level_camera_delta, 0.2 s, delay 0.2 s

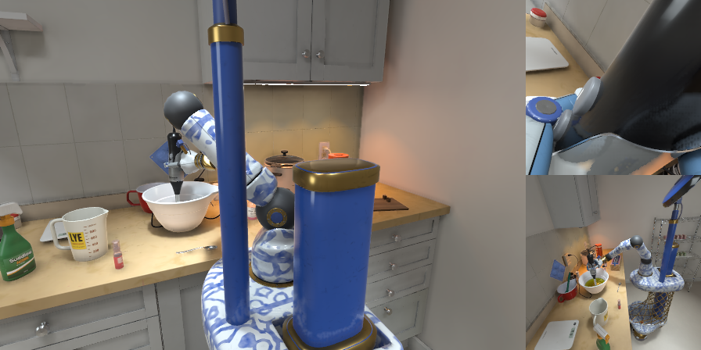R -372 239 1101, -89 14 42, 43 0 90, 0, tips 0 -8 141, 4 4 134, -8 7 135. Base. Camera 497, 0 25 97, 100 1 0

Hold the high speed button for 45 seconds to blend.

R501502499499500499499t500515492i490492490m510492494 B500500500
